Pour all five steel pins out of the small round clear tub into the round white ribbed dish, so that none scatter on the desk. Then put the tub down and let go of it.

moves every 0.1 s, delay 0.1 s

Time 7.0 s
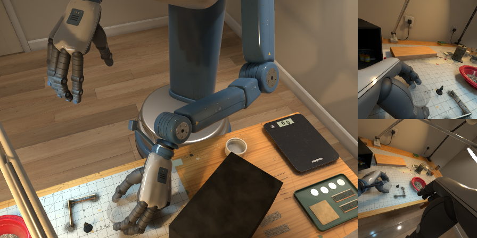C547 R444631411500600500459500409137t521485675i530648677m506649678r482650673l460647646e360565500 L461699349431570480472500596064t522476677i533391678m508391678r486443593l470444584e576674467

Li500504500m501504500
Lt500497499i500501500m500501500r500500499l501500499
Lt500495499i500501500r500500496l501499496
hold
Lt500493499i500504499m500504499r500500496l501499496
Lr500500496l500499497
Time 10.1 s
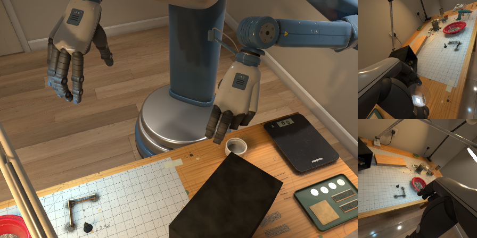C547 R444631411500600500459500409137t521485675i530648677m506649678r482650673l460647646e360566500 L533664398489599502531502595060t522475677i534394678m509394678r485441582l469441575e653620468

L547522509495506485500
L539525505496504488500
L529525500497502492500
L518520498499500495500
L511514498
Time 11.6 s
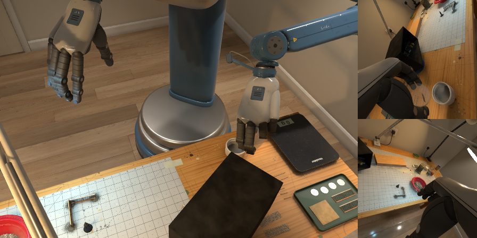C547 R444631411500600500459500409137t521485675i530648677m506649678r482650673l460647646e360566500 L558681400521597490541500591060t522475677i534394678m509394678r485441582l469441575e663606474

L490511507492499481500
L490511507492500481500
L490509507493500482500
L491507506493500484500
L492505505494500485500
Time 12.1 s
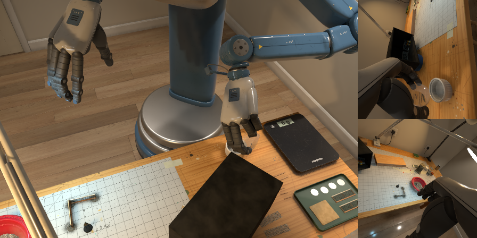C547 R444631411500600500459500409137t521485675i530648677m506649678r482650673l460647646e360565500 L556686402549585478540501591060t522475677i534394678m509394678r485441582l469441575e648633471

L493504504494500486500
L494503504494500486500t501493499i500502500
L494503504494500486500
L494502504494500487500e476515491
L493502504495500487500
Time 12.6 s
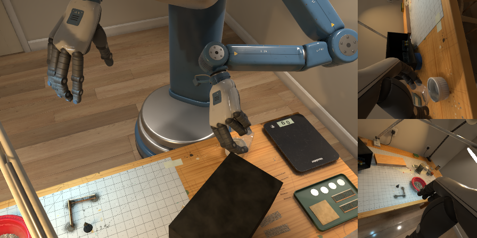C547 R444631411500600500459500409137t521485675i530648677m506649678r482650673l460647646e360565500 L553687403567567470541501591060t522475677i534394678m509393678r485441582l469441575e635646468

L493502504495500487500
L493502504495500487500
L494502504494500487500e479518500
L495501503495500488500e480521507
L495502503496500490500e483521512
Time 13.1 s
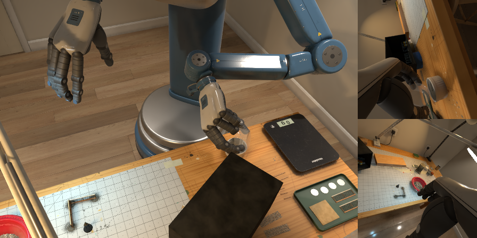C547 R444631411500600500459500409137t521485675i530648677m506649678r482650673l460647646e360565500 L551688404580547464541501591060t522475677i534394678m509393678r485441582l469441575e625653466

L496501502497500493500e487516511
L498501502497500495500e492512509
hold
hold
hold
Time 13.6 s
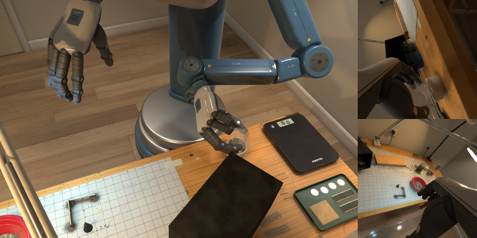C547 R444631411500600500459500409137t521485675i530648677m506649678r482650673l460647646e360565500 L550688405585536462540501592060t522475677i534394678m509393678r485441582l469441575e620660471

hold
hold
L499491500501500500500e497505505
L499482498e495509510
L498467495502500503500e491515515
L497454491503500507500e485520517
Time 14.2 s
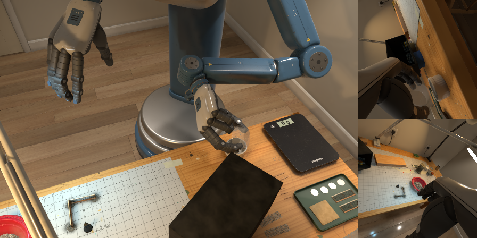C547 R444631411500600500459500409137t521485675i530648677m506649678r482650673l460647646e360565500 L550685404585537463540500592060t522475677i534394678m509393678r485441582l469441575e619662473

L495445487505498512500e470527517
L494442484506496514500e454529511
L491444481505495516500e446520492
L488448479505494516500
L486455478504494515500e448501467
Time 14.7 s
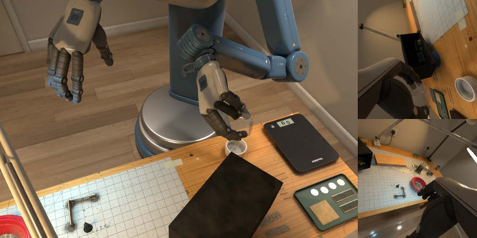C547 R444631411500600500459500409137t521485675i530648677m506649678r482650673l460647646e360565500 L547661397577557471536499593060t523475677i534394678m509393678r485441582l469441575e603673478

L485462479503495513500e437505478
L483467480503495512500e423509489
L479468479503495513500e412505490
L476468475503494514500e411495486
L472471472503494515500e417485482
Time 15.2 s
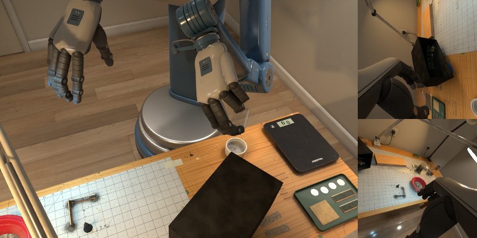C547 R444631411500600500459500409137t521485675i530648677m506649678r482650673l460647646e360565500 L539643386562577484527499596060t522475677i534394678m509393678r485441582l469441575e568675467

L468473469502494516500e426476479
L465476468501493517500e439473479
L463480468501493517500e455471478
L462485469501493517500e466473481
L461490470500493518500t499494500e480477482
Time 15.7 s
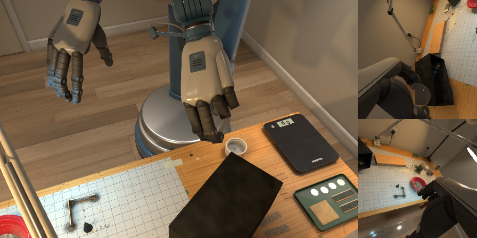C547 R443631411500600500459500409137t521485675i530648677m506649678r482650673l460647646e360565500 L521632371538592496515498599060t523475677i534394678m509393678r485441582l469441575e533664456

L459495471500493518500e489482484
L458500473499493518500e493486488
L458505475499493519500e492491495
L457510478498493520500e495497500
L458516481498493520500e504503501
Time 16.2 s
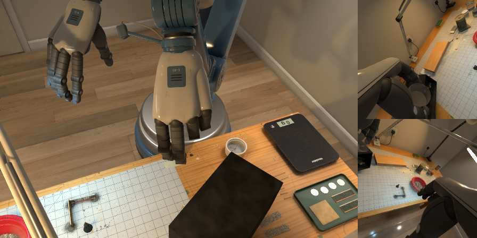C547 R443631411500600500459500409137t521485675i530648677m506649678r482650673l460647646e360565500 L498631356508600502504498600060t522475677i534394678m509393678r485440582l469441575e525654449

L459522484498493519500e514509502
L463529488497493519500e524515505
L465534491497493519500e530520509
L469541496497493520500e536524514
L474546499497492520500e540527517
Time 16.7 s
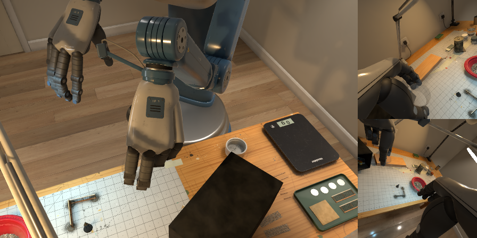C547 R443631411500600500459500409137t521485675i530648677m506649678r482650673l460647646e360565500 L476643348477597499492499600060t522475677i534394678m509393678r485440582l469441575e532658450

L480550501496492520500e546528520
L484553503496493520500e549527522
L488555505496493520500e552523523
L491557506496493519500e545523528
L494556506495494518500e528524535
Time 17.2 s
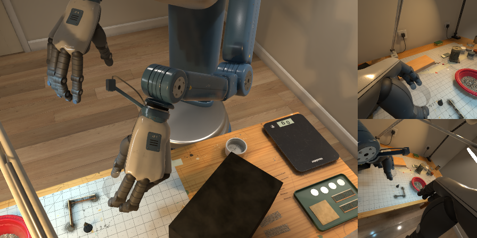C547 R443631411500600500459500409137t521485675i530648677m506649678r482650673l460647646e360565500 L464666348448585490480499598060t522475677i534394678m509393678r485440582l469441575e554670459

L497554506496495515500e518521535
L498548505497496511500e515514524
L499541504498498506500e514507513
L499533503498499503500t501494499i499503500e507504508
L501525502499499501500
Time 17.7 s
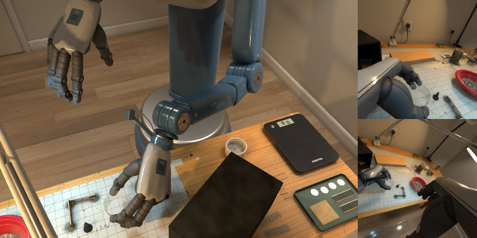C547 R443631411500600500459500409137t521485675i530648677m506649678r482650673l460647646e360565500 L461690349432571481473499596060t522475677i534394678m509393678r485440582l469441575e565678472

L501517502
L500510502
L500504502
hold
hold
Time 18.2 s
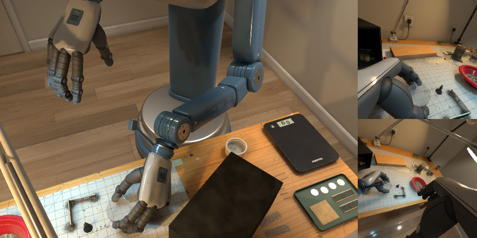C547 R443631411500600500459500409137t521485675i530648677m506649678r482650673l460647646e360565500 L461699349431570480472500596060t522475677i533394678m509393678r485440582l469441575e566679475

hold
Lt500497500i500501500m500502500
Lt500499500i500501500m500501500
Lt500501500i500499500m500499500
hold
Lt500501500i500498500m500499500
L500498500t500501500m500498500
Lt500505500i500496500m500494500
L500497501t500507500i500492500m500490500r500501503l501502503
L500494501t500509500i500489500m500490500r500500505l500502505
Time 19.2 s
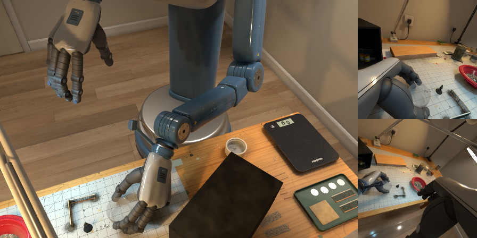C547 R443631411500600500459500409137t521485675i530648677m506649678r482650673l460647646e360565500 L461699349431570480472500596066t522478677i533391678m509390678r485440582l469441575e566679475

L500489501t499510500i500489500m500490500r500501506l500500505
L500479501t499511500i500489500m500490500r500500505l500500504
L501470502500500499500
L505462503501500496500r500500503l500500502e501491483
L509460504502500493500r500500503l501500502
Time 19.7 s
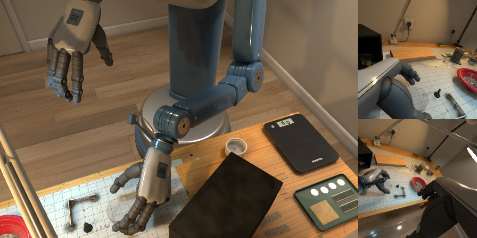C547 R443631411500600500459500409137t521485675i530648677m506649678r482650673l460647646e360565500 L461691349431570480472500596098t521493677i534374678m509374678r486441590l469443581e566679473

L512461504503501491500
L512466504503501490500r500501502l501501501
L510476503503501491500l501501501
L507485503502501494500r500501501
L504493502l501501501
